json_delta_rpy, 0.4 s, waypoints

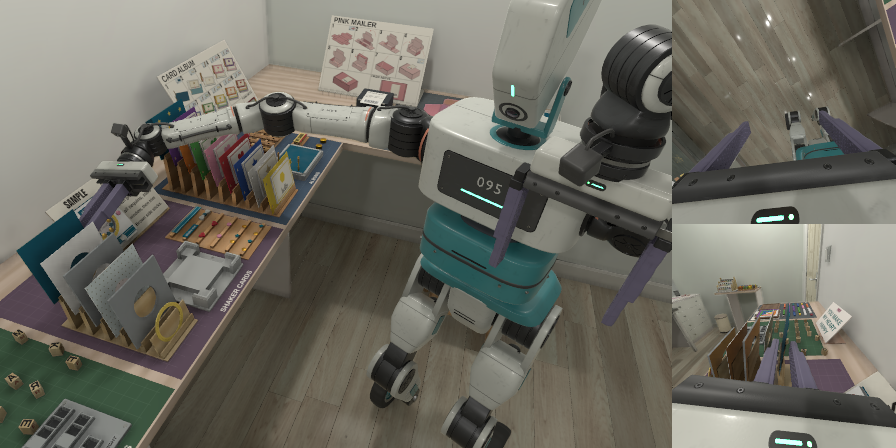R 650 -584 1018, 87 42 -26, 38 -90 -21, 20. L 399 187 1218, 0 0 -100, 0 -100 0, 128. Base. Camera 874 231 1603, -61 -49 -62, -65 75 4

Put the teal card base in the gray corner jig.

{"right": {"position": {"x": 2.2, "y": 0.4, "z": -0.7}, "rotation": {"roll": -0.1, "pitch": 0.1, "yaw": 0.0}, "grip": 0.00}, "left": {"position": {"x": -0.1, "y": -0.1, "z": 0.1}}}
